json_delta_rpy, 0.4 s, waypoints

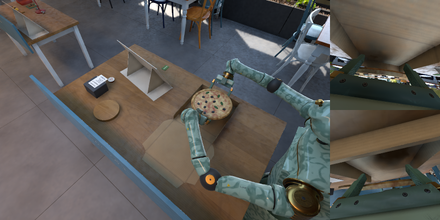R 655 -178 84, -3 71 -70, -100 -3 1, 110. L 652 35 85, -1 -70 -72, 100 0 0, 110. Base. Camera 458 624 924, 37 -47 -80, -78 -63 0

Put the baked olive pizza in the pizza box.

{"right": {"position": {"x": 1.1, "y": 0.9, "z": -0.1}, "rotation": {"roll": -0.2, "pitch": -0.2, "yaw": -0.6}}, "left": {"position": {"x": 0.3, "y": -2.2, "z": -0.7}, "rotation": {"roll": 0.0, "pitch": -0.3, "yaw": 0.0}}, "base": {"forward": 0.1, "left": -0.2, "turn_left": 0.0}}
